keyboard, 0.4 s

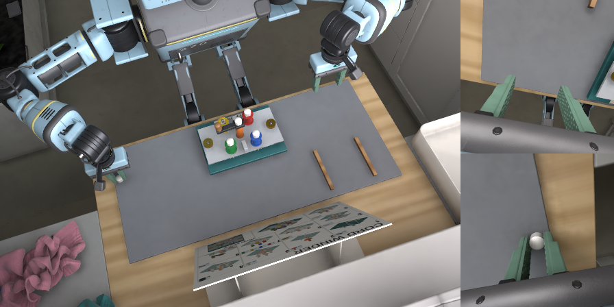R -413 1038 466, 0 100 -1, -95 0 -30, 19. L 202 918 682, 0 100 0, -96 0 -29, 60. Base. Camera 1062, -7 89 46, 100 8 0

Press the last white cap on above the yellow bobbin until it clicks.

R> d8 r27 w3 x19
